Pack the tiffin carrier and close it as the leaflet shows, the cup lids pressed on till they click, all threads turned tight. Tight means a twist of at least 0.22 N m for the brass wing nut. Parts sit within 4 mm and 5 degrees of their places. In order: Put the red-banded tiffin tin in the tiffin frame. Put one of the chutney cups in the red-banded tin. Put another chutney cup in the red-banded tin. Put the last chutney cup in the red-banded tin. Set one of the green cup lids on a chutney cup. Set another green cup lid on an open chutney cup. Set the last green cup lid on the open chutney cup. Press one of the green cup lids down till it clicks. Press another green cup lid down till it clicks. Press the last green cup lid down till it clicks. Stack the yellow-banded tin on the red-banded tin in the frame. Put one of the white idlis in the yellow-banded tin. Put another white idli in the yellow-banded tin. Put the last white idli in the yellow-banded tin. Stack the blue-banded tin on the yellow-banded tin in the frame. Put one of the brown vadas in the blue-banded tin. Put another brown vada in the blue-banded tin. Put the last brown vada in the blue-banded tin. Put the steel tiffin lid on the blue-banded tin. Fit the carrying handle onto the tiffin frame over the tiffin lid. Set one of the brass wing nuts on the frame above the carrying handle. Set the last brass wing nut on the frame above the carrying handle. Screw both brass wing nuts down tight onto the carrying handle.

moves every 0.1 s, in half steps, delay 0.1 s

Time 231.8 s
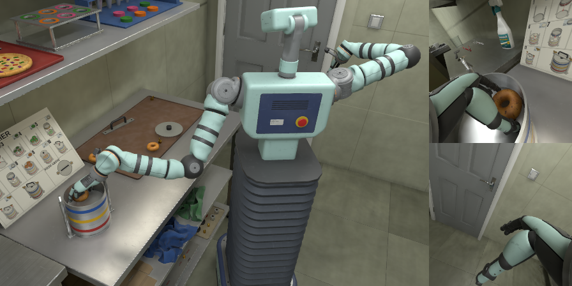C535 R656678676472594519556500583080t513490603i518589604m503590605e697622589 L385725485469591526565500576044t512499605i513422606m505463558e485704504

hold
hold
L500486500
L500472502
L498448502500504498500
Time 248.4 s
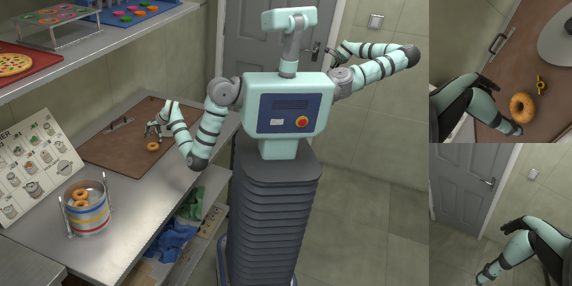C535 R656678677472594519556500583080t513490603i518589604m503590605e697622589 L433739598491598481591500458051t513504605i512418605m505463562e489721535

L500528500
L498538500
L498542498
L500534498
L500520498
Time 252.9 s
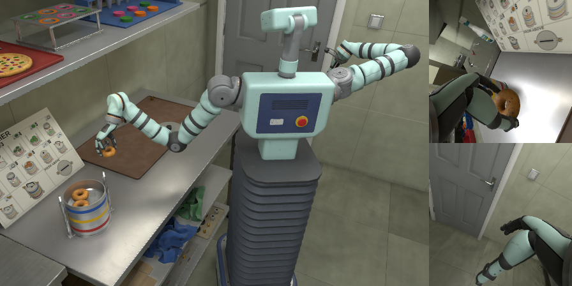C535 R656678677472594519556500583080t513490603i518589604m503590605e697622589 L397714536517598488560499580035t513493605i513430605m505462553e467712555

L470468396498442502500e439446471
L475468394498444502500e443440468
L480468395498446502500e447434462
L486470395496448502500e454432452
L495474392496450500500e461432445
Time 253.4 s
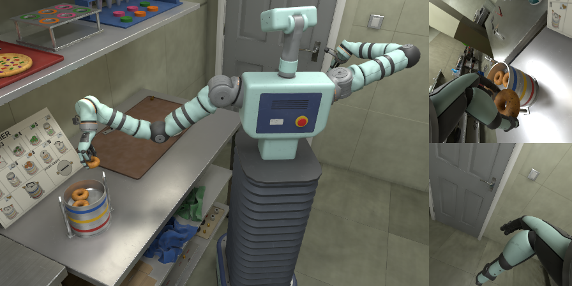C535 R656678677472594519556500583080t513490603i518589604m503590605e697622589 L390706508521598499511499599035t513493605i513430605m505462553e450696548

L508484399498456500500e475444444
L521498412498464502500
L537514431498470502500
L546526450498474500500
L538524471498482500500
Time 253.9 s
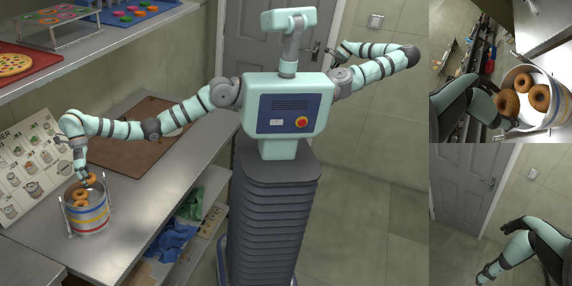C535 R656678676472594519556500583080t513490603i518589604m503590605e697622589 L395707485520598506474499597035t513493605i513430605m505462553e445684535

L525514484498490500500
L513506493498494500500
hold
hold
hold
hold
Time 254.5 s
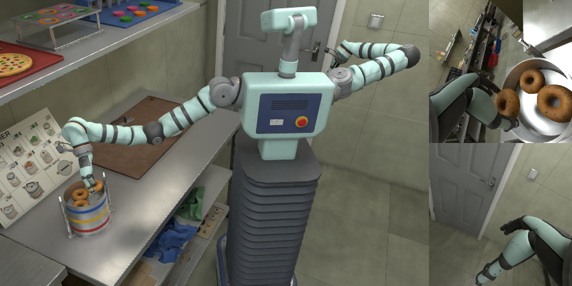C535 R656678677472594519556500583080t513490603i518589604m503590605e697622589 L400711482520598507467500594035t513493605i513430605m505462553e447688534

hold
L502494502
hold
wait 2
L502508500
L504520500
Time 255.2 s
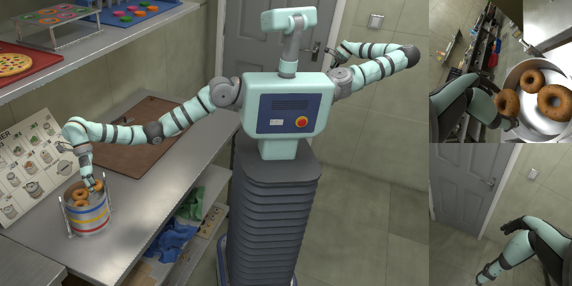C535 R656678677472594519556500583080t513490603i518589604m503590605e697622589 L400711482520598507467500594035t513493605i513430605m505462553e447688534

L504534500
L502546500
L502546500
L500536500
L502522500
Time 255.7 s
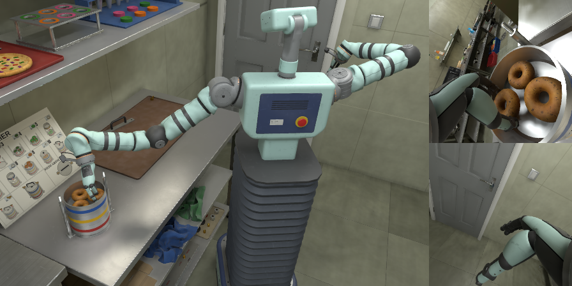C535 R656678677472594519556500583080t513490603i518589604m503590605e697622589 L400722482520598507467500594035t513493605i513430605m505462553e450691533

L502512502t501492500i500507500
L500504502t500497500i500502500
Lt500501500i500499500
L502498500t500501500i500499500
Lt500502500i500499500
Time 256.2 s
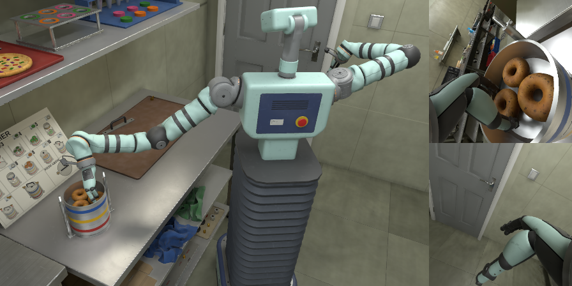C535 R656678677472594519556500583080t513490603i518589604m503590605e697622589 L400725482520598507467500594037t513495605i513428605m505462553e451692533

Lt500502500i500498500
Lt500506500i500494500m500500501
Li500494500m500501505
Lt500503500m500502506
Li500499500m500501506
Lt500499500m500500505
